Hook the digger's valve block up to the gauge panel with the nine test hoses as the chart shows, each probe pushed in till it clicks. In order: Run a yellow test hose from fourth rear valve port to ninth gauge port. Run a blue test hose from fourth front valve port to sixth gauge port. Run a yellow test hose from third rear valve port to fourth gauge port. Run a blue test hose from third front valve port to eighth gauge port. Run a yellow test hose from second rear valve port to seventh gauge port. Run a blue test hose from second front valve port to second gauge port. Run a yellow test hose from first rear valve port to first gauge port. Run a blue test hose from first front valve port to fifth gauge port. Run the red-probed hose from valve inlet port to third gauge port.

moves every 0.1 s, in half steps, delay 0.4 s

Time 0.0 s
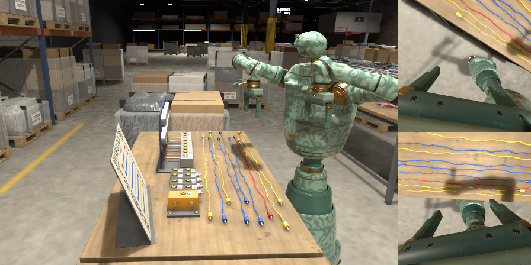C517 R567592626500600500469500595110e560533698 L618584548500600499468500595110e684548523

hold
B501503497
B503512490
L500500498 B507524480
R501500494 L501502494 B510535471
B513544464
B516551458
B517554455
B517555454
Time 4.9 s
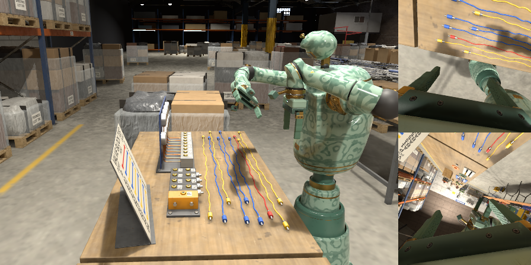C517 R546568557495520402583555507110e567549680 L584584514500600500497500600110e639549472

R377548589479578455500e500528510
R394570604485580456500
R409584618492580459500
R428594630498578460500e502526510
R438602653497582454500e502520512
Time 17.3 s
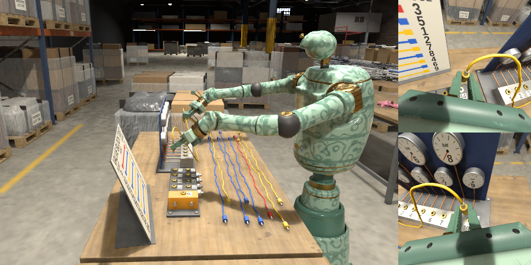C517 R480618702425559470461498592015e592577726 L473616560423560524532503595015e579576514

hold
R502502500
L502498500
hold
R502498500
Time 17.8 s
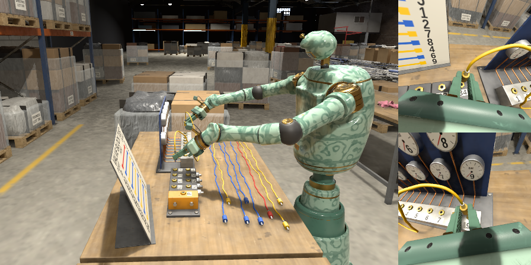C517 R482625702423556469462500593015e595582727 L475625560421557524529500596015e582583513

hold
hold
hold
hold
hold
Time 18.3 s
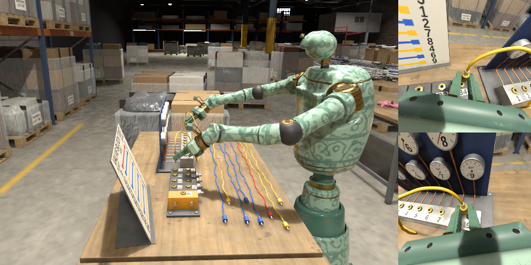C517 R482625702423556469462500593015e595582727 L475625560422557524529500596015e582583513

hold
hold
hold
hold
R500502500 L500502500
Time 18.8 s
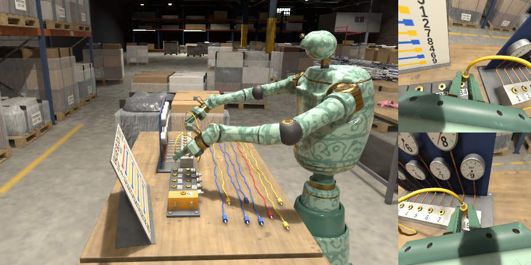C517 R482625702423556469462500593015e595582727 L475625560422557524529500596015e582583513

R496518503500502500500 L496522503500498502500
R493534505 L493540505
R494534503 L494538503
R496520501 L498524500
R502508500 L504510499
R504502501 L506504499
R504502501 L506502497
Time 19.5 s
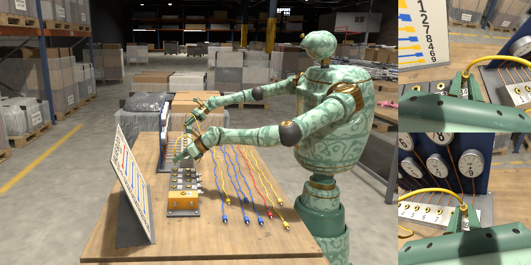C517 R481630702423556469463500593015e594585725 L474631561421557523528500596015e581586517

R504502501 L504502497
R502504500 L502506500
R500508500 L500510500
R500508500
R500506500500500500500
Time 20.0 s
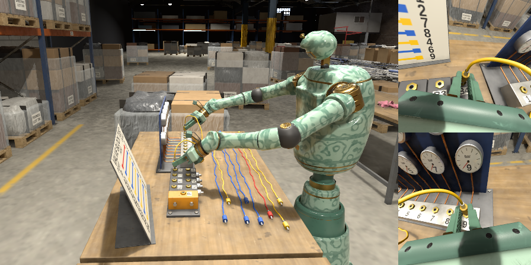C517 R481632703423556469463500593015e594586724 L475633561421556523528500596015e582587516

hold
hold
R500508500 L500512498
R500514500 L500518498
R500520500 L500522498
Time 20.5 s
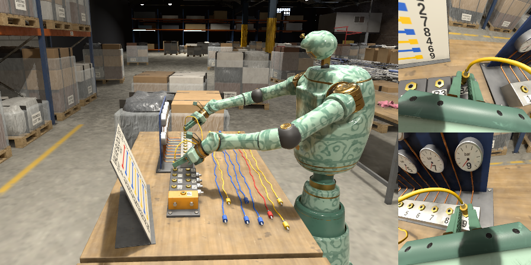C517 R481633703423556469463500593015e594586724 L475634561421556523528500596015e582587517

R500524500 L500524498
R500528498 L498530498
R500528498 L498534498
R500526500 L500528498
hold
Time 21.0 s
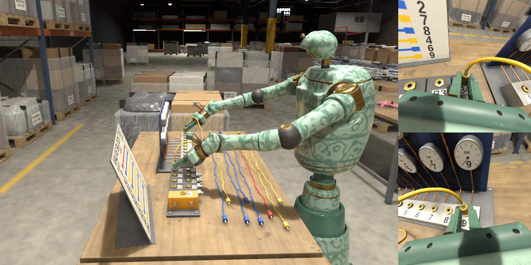C517 R481635703422555469463500593015e594588723 L475635561420555524528499596015e582589518

hold
R500514498 L498514498
R500502500 L498504498
R500498500 L498500498
R500498500502498498510 L500498498500500498510
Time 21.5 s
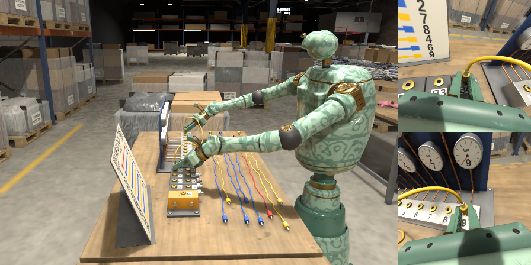C517 R481635703421553469464500593015e594589722 L475637561419554524528500596015e582590519

R500498498500500500509 L500498498500500500509
R500498498
hold
R502496502 L502498500
R511490504 L514486497
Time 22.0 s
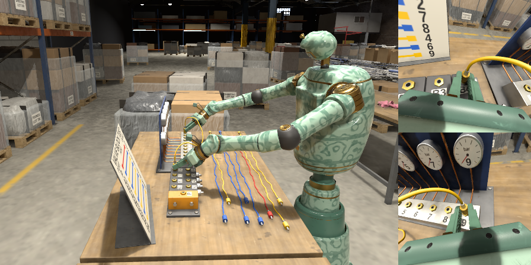C517 R481635703423556469463500593025e594588723 L475637561421557523528500596025e582589518

R520480506502498500500 L527470491498500500500
R529468511509494494500 L540454486493506495500e517468450
R533462512516490489500 L545446481486512489500
R533458514522484486500 L545440479478516484500
R533458514525482483500 L542438475474518481500
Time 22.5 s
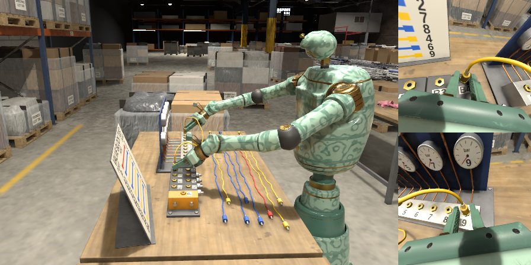C517 R482634703423556469463500593024e596586726 L476635560421557523528500596024e584588514

R531456510527480482500 L535436473473520479500
R528454509529480482500e491454508 L530436468473522477500
R522450506529480480500 L530444457473522477500
R520448506529482480500 L532456447473520479500
R523450504529482480500 L537472438473520479500
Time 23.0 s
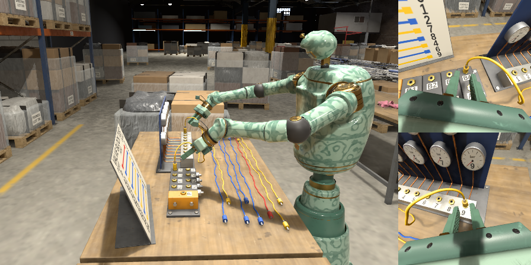C517 R490624707433569472452489587024e598576731 L487620554431569521539512591024e586573503

R529454502529480482500 L538484433473520479500
R538468505529480482500 L539492431473520479500
R546484507529480480500 L539496431473520479500
R552500506529480480500 L539502431471520479500
R554510506529480480500 L539504431471520479500
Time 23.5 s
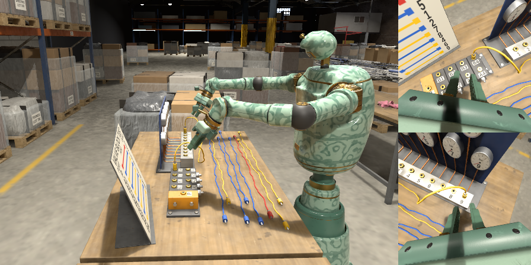C517 R496611708451585482435478573024e595566731 L495609541449585514558523578024e587563499

R548522507529482480500 L539510431473520477500
R542532506527482480500 L538512433473520479500e507486493
R535542503527480482500 L536518436473520479500
R529548502529480482500 L536524436473518479500
R523550502529482480500 L537534440473518479500
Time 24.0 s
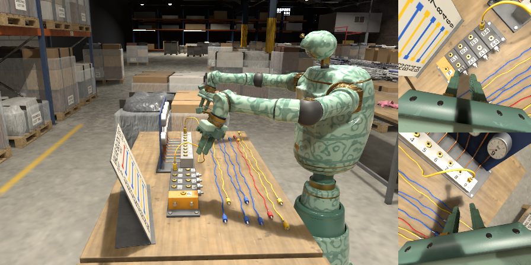C517 R509610710468595498420474553024e595562732 L506609523467594499575527560024e591559495

R518550500529482480500 L534542442471520479500
R515552503529480482500 L530550447471520479500
R513554502527480482500 L528556454474520481500
R511552502527482482500 L523562463474518481500
R510552500529482482500 L520568468473518479500
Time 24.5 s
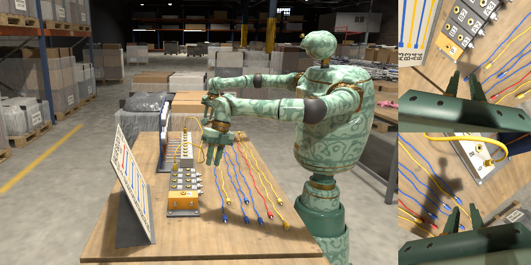C517 R516621711483597519408477532024e592565728 L515616507484597480589523539024e592559493

R506548501529480482500 L516566477473520479500
R504544501527482482500 L513560483474520481500
R504536501524484485500 L508552488477516484500
R504530499520486488500 L507544493481514485500
R502522500515490491500 L503532495488510490500
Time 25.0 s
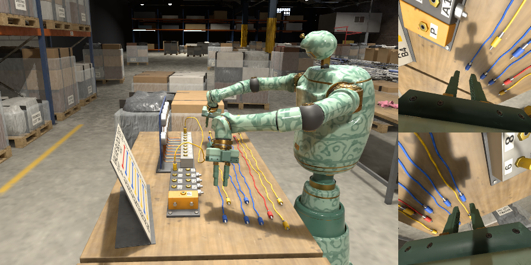C517 R519635711493591541401488511024e585571720 L521632496496591459598512518024e589567497

R502516500509494494500 L504522497493506495500
R502506500 L502510500496502499500
L502502500
L500498500500500500500
hold
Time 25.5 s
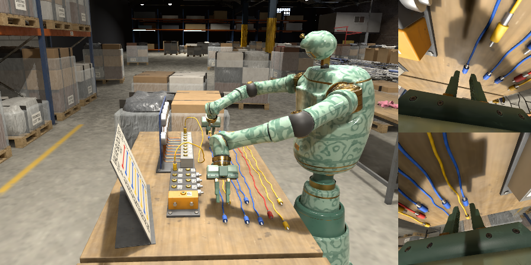C517 R519644711498583556400499497024e581576713 L522643493501583444600501504024e586573502

hold
R497518525500502500500
R491534549 L504502497
R493536546500502500500 L506516476
R493526526 L508532456498502500500
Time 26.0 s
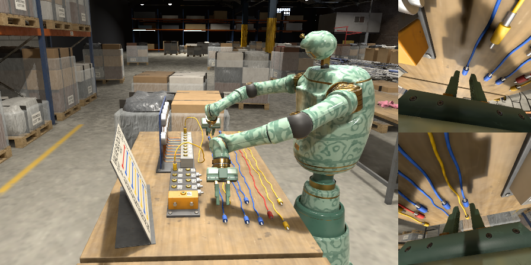C517 R520644711498582557400500497024e581576713 L522644493502582443600500503024e586573503

R492514510 L508536456
R488506502 L505530473
R490510502 L502522487
R496514503 L501518496500500500500e495504507
R500510502 L502510498
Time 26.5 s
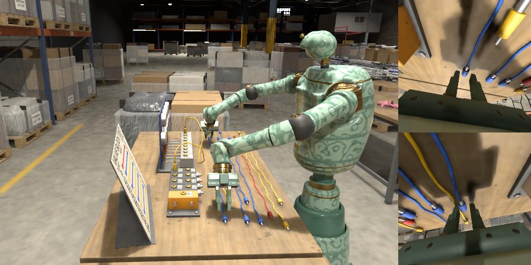C517 R517652719499582557400500498024e581580712 L523650486501582442600500503024e587576502

R500504500 L500504500
hold
hold
R500502500500500500476 L500502500500500500476
hold
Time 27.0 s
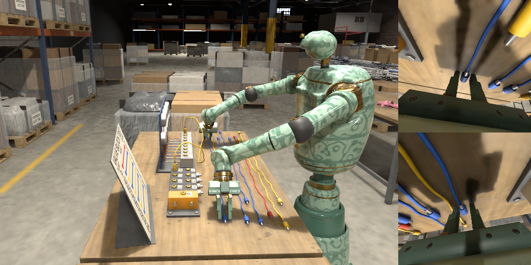C517 R516654720499582557400500498024e580581710 L524653485501582442600500503024e587577503

hold
hold
hold
hold
R501484496496504501500e502482508 L499482506505496503500
R502462489491508506500 L500458512510494508500
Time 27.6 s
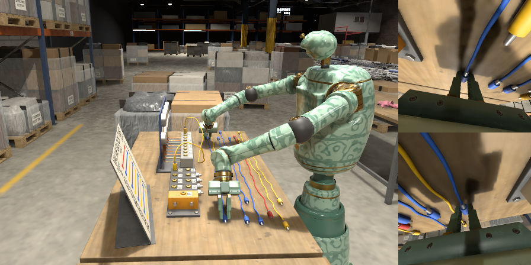C517 R516654720498582557400499498015e580581710 L524653485501582442600500503015e587577503

R503436483482512512500 L500430522517488513500
R504422477474516515500 L500416533524482518500
R502416471473518518500 L498412543526480519500
R501418465471520518500 L497414549526480519500
R503420463471520518500 L499420555526480519500
R502424459473518518500 L498426564528482519500
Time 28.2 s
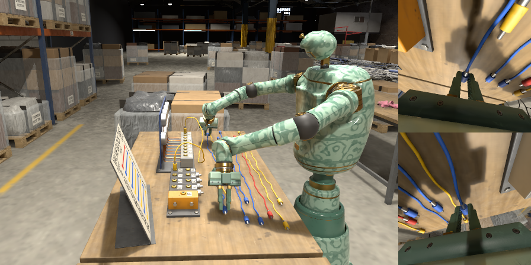C517 R516643716496588548401492506015e583574717 L523641489498588452599508511015e591570496

R503428451473518518500 L498432572528482519500
R501432445471518518500 L497440576528480519500
R503438440471518516500 L496448582526480519500e502476498
R503444434471518516500 L494456585526480519500e500478500
R498450429473518518500 L493462587528482519500
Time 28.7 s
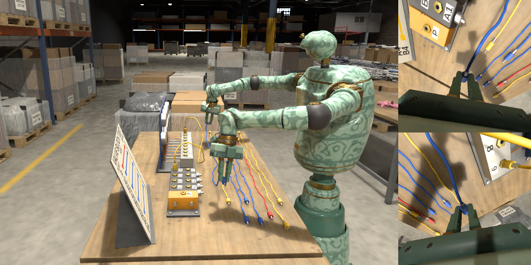C517 R516622706487596526406480526015e588565725 L523621504487595473593521531015e596561490

R490452429473518518500 L491464587528482519500
R478454429471518518500 L487464588526482519500
R467456433471518518500 L480462587526480519500
R454460442471518518500 L472464585529480521500
R441464450473518520500e480496480 L463464581529482521500
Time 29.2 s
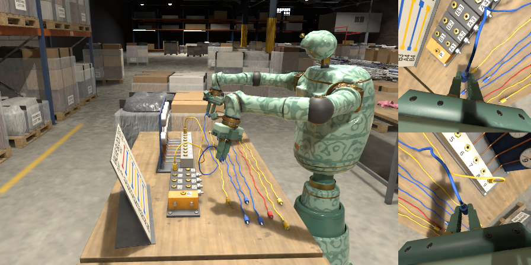C517 R516608688474596505416475547015e590560727 L521610527473596493581526553015e596557490

R431468459473518520500 L451466573526482519500
R426472464473518520500 L441466565526482519500
R423476470471518520500 L430468557527480521500
R421482473471520520500 L424470548527480523500
R418488477471520520500 L418476539527480521500
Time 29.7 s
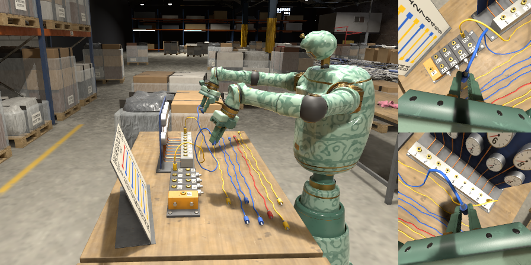C517 R503598674458590487429476567015e585559722 L512601548456589509565524572015e590556495

R419500483473518520500 L414486529527482521500e474516536
R437532492474518521500 L422514517527482521500
R463562497474518521500 L438544504525480524500
R486582501475518519500 L467574496525480522500
R500586502477516517500 L491588496522484518500
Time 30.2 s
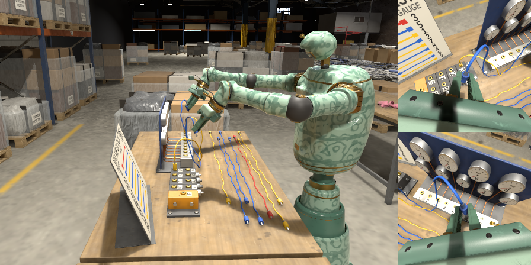C517 R482594667441576474445486582015e578564713 L492595561439576520547515587015e583559505

R513584502480512514500 L507590496517486515500
R518574500486508511500 L516582499514490511500
R519562502491506506500 L520570500510494508500
R518550500494504503500e516524509 L520558500505496503500
R518538500 L518542498e511522496
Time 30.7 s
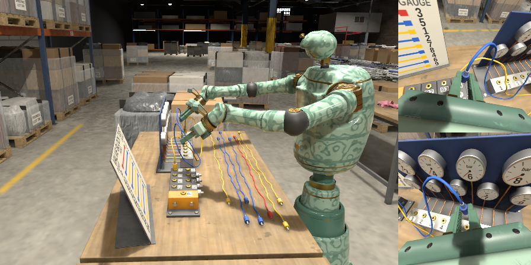C517 R477613667426560469460497591015e583579716 L484612561424560524532503595015e584575506

R516526501 L516528499e509512496
R511512502 L510514500e506506497
R504504501 Le502504500
hold
L500498500500500502500
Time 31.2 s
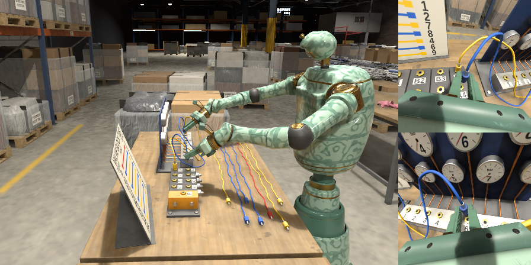C517 R481626667423556469463500593015e587585718 L488626562421556524529500596015e588584504

hold
hold
hold
hold
R502514498 L500514500
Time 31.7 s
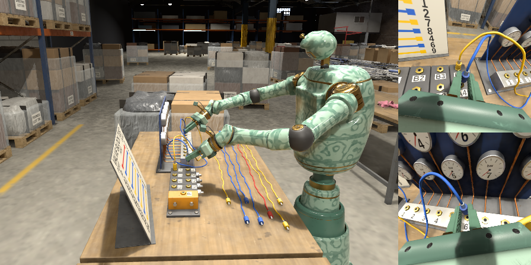C517 R482626667423556469463500593015e588586718 L489627562420556524529500596015e589585504

R502528498498500500500 L498528498
R500530498 L498530500
R500520500 L500520500
R504510499 L504510499
L504504499
R504502501 L504500499
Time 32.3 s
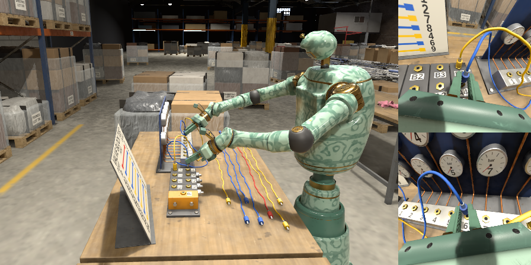C517 R482631667423556469463501593015e588588717 L488632561421556524529500596015e589587505

R504502501 L504502499
R502506502 L502506500
R500508500 L502510500
R500508500 L502508500
hold
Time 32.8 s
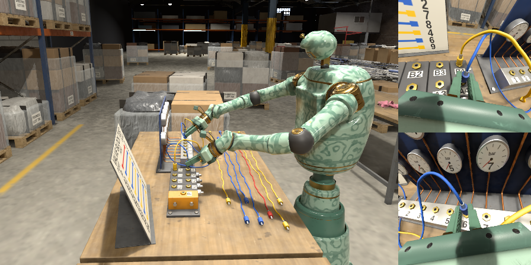C517 R482632667423556469462501593015e588588717 L489633562420555524529500596015e589589505

hold
hold
R500508500 L502510500
R500514500 L502516500
R500520500 L500520500
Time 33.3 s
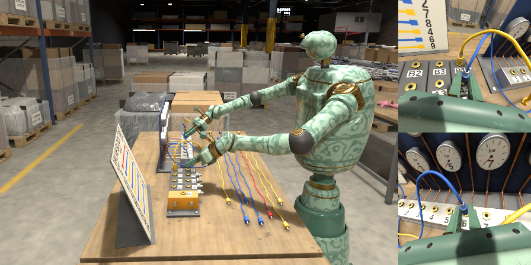C517 R482634667423555469463501593015e588589716 L489634562420555524529500596015e590589506

R500524500 L500524500499500496500
R500528500 L500528500
R500528500 L500530500
R500528500
L502528498
hold
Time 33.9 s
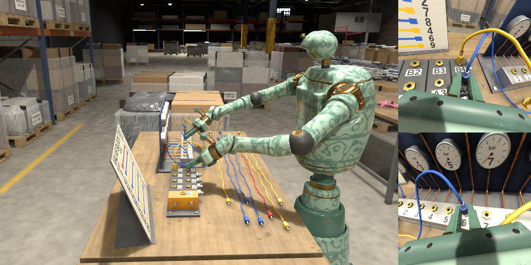C517 R482635667422554468463500593015e588590716 L489636562420555524529500596015e590591507

hold
R500514500 L500514498
R500502500 L500504500
R500498500 L500500498
R500498500502500498510 L502498498500500498510e496488499
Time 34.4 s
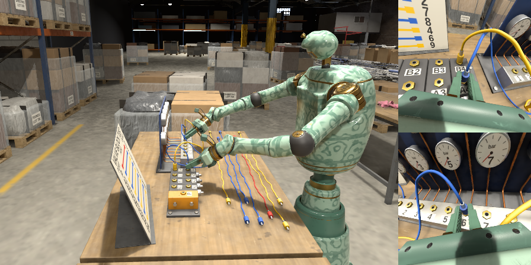C517 R482635667422553468463501593015e588591715 L489636562419553524529500596015e590592507

R500498500500500500508 L502498498500500500509
hold
hold
R502496502 L502498500
R513484506 L512488498
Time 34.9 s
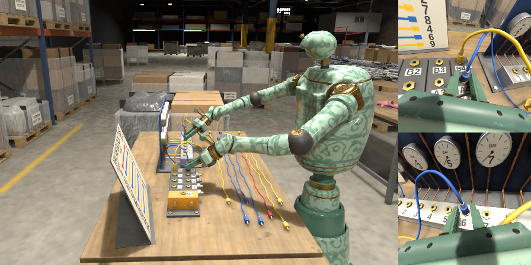C517 R482635667423556469463501593023e588590716 L489636561421556524529500596024e589589506

R527470511502500500500 L521476494498500498500
R540456519509494494500 L533464491493504493500
R543446524517490491500 L538458488486510489500
R542440528522484486500 L538452486478516484500
R539438531527482482500 L536452487474520481500
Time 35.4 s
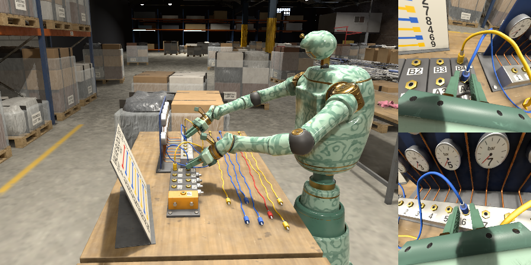C517 R485632668423556469463500593023e590589719 L491634561421556524529500596024e590588504

R532436537529480480500 L534448487473522479500
R527438542529480480500 L530446486473520477500
R524448550529480480500 L523444483473520477500
R526462562529480480500 L521446482473520479500
R528476570529480480500 L525454473473520479500
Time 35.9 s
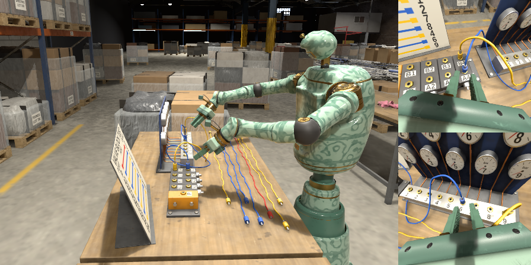C517 R495617676435571473450487586023e593575728 L500622557433571521542513590024e591574497

R529486574529480480500 L534466465471520479500
R529494576529480480500 L539480458471520479500
R529500576529480480500 L540490453473520477500
R529502574529482482500 L541500451473520477500
R529506574529482482500 L542506453471520479500
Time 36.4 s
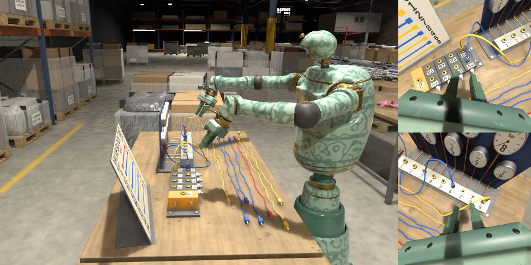C517 R502608692452586483433477571023e594566731 L507610551451586512560523577024e589561497

R529508574529482482500 L540514455471520479500
R529512574529482480500 L540520455473520479500
R526518572529482480500e502492502 L537528458473520479500
R526524568529480482500e502494502 L533538461473518479500e493496505
R527532566529482482500 L528546468473518479500
